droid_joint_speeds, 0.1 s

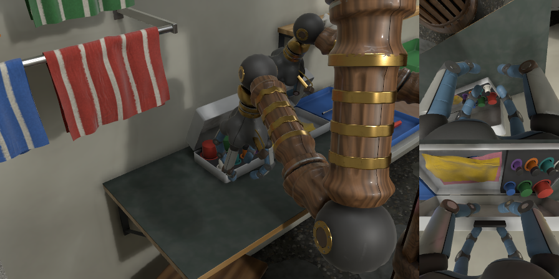R joints -23 -6 2 120 -11 -85 -26, 593 -106 986, 52 -1 -85, 61 71 37, 62, tips 0 -41 179, 41 0 179, 0 41 179, -41 1 179. L joints -37 -27 17 134 3 -97 -46, 387 191 939, 21 0 -98, -34 94 -7, 59, tips 0 40 179, 40 0 179, 0 -39 179, -40 0 178. Torso joints 567. Base. Camera -262 750 1541, 70 -50 -52, -60 -80 -5

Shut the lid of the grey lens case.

[-0.02, -0.22, -0.03, 0.09, -0.07, 0.30, 0.10, 0.68, 0.000, 0.000, 0.000, 0.000, 0.000, 0.000, 0.000, 0.000, 0.000, 0.000, 0.000, 0.000, 0.00, 0.00, 0.00, 0.00, 0.00, 0.00, 0.00, 0.69, 0.000, 0.000, 0.000, 0.000, 0.000, 0.000, 0.000, 0.000, 0.000, 0.000, 0.000, 0.000, 0.000, 0.000, 0.000, 0.00]
